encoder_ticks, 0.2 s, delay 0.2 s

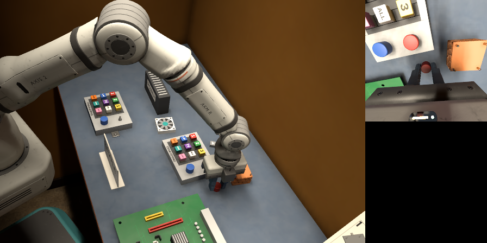R joints 43 50 89 0 41 -105, 500 -407 18, -1 0 -100, 89 -46 -1, 24. Torso joints 495. Camera -57 -707 880, 54 45 -71, 73 -68 12
2534,2612,3065,2044,2518,855,24,495

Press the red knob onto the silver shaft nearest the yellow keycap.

2534,2604,3067,2044,2525,855,0,495
